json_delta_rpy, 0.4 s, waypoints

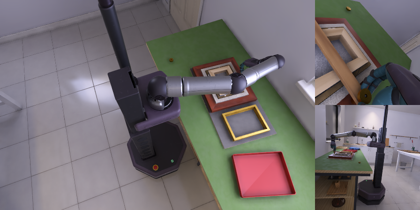R 677 68 915, 1 1 -100, -30 95 0, 22, tips 16 27 124, 25 64 125, 7 64 125, -10 43 56, -22 41 51. Base. Camera -83 -459 1989, 12 43 -90, 94 -35 -4

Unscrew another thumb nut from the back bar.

{"arm": {"position": {"x": -1.4, "y": -0.4, "z": 1.3}, "rotation": {"roll": -0.2, "pitch": 0.7, "yaw": -20.4}, "grip": 0.25, "thumb": {"thumb_x": 0.1, "thumb_y": -2.4, "thumb_z": 0.1}, "index": {"index_x": -0.2, "index_y": 1.9, "index_z": 0.1}, "middle": {"middle_x": 0.0, "middle_y": 2.1, "middle_z": 0.1}, "ring": {"ring_x": -0.2, "ring_y": -0.6, "ring_z": 0.3}, "little": {"little_x": 0.4, "little_y": 0.0, "little_z": 0.1}}, "base": {"forward": 0.0, "left": 0.1, "turn_left": 0.0}}
